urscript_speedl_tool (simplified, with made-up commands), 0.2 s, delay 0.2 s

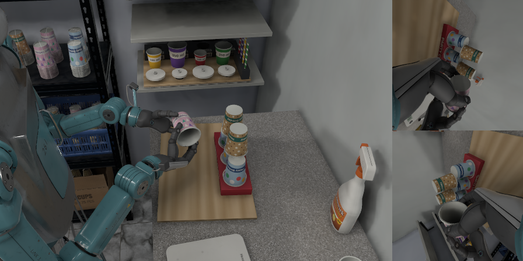R -23 677 741, 32 -40 86, 54 82 19, 56, tips 15 11 125, 21 83 126, 4 82 126. L -38 675 795, 79 -43 -45, -55 -82 -18, 57, tips 15 -11 124, 21 -82 125, 4 -83 125. Base. Camera 1812, 0 67 74, 100 -1 0

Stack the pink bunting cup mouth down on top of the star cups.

right: speedl(in_tool([0.000, 0.000, 0.000, 0.00, 0.00, 0.00]), a=5)
right: rq_move(145)
right: set_thumb([0.000, 0.000, 0.000])
right: set_index([0.000, 0.000, 0.000])
right: set_middle([0.000, 0.000, 0.000])
left: speedl(in_tool([0.000, 0.000, 0.000, 0.00, 0.00, 0.00]), a=5)
left: rq_move(168)
left: set_thumb([0.000, -0.030, -0.004])
left: set_index([0.000, 0.019, -0.004])
left: set_middle([0.000, 0.003, -0.006])
set_base([0.000, 0.000, 0.00])
